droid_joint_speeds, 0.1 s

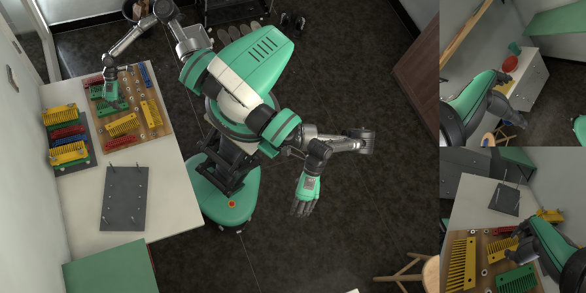R joints 67 119 -90 109 137 -52 -58, 261 -472 180, -15 22 -96, 88 48 -3, 17, tips 15 25 125, 15 69 125, 6 44 75, -10 40 66, -21 39 60. L joints 92 129 -34 139 109 -98 44, 197 401 482, 1 0 -100, -87 -50 -1, 96, tips 15 12 123, 21 -106 124, 4 -106 125, -13 -107 122, -28 -104 102. Torso joints 332. Base. Camera 727 388 1766, -35 -22 -91, -65 75 7

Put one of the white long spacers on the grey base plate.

[0.13, -0.11, -0.60, -0.57, 0.30, -0.33, -0.92, 0.82, 0.000, 0.000, 0.000, 0.000, 0.000, 0.000, 0.000, 0.000, 0.000, 0.000, 0.000, 0.000, 0.000, 0.000, 0.000, 0.00, 0.00, -0.01, 0.00, 0.00, 0.00, 0.00, 0.00, 0.000, 0.000, 0.000, 0.000, 0.000, 0.000, 0.000, 0.000, 0.000, 0.000, 0.000, 0.000, 0.000, 0.000, 0.000, 0.000, 0.000, 0.000, 0.00]
